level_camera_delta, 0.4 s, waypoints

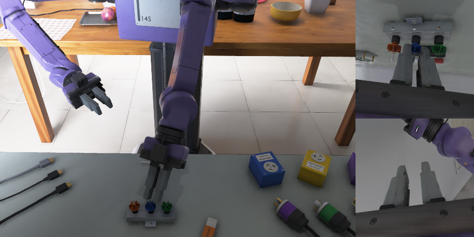R -189 465 643, 66 -3 -75, 74 -17 65, 22. L -54 570 446, -26 72 -64, 92 0 -38, 13. Camera 1426, 0 62 79, 100 0 0

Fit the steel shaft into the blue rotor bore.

R500500500500500500500 L507450514500500500527
